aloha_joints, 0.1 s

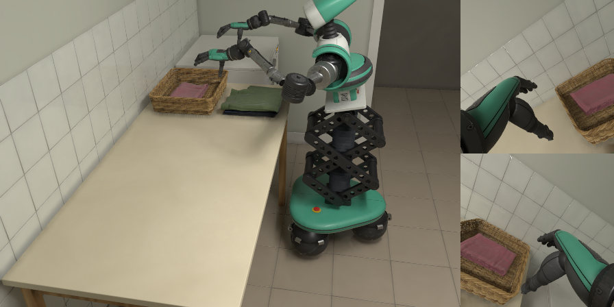R joints 89 63 -59 120 44 -64 61, 603 -181 269, 49 16 -86, 87 0 50, 96, tips 15 -12 123, 21 105 125, 4 106 125, -13 107 122, -28 104 103. L joints 109 71 -81 120 50 -54 61, 604 221 274, 50 -14 -86, -86 1 -50, 96, tips 15 12 123, 21 -104 125, 4 -106 126, -12 -107 122, -28 -104 102. Torso joints 181. Base. Camera 51 2189 1046, 20 -83 -52, -98 -21 -4
[1.894, 1.242, -1.411, 2.087, 0.865, -0.945, 1.073, 1.00, 0.015, 0.012, 0.123, 0.021, -0.104, 0.125, 0.004, -0.106, 0.126, -0.012, -0.107, 0.122, -0.028, -0.104, 0.102, 1.547, 1.096, -1.034, 2.102, 0.762, -1.111, 1.066, 1.00, 0.015, -0.012, 0.123, 0.021, 0.105, 0.125, 0.004, 0.106, 0.125, -0.013, 0.107, 0.122, -0.028, 0.104, 0.103, 0.181, 0.000, 0.000, 0.000]

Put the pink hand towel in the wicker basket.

done
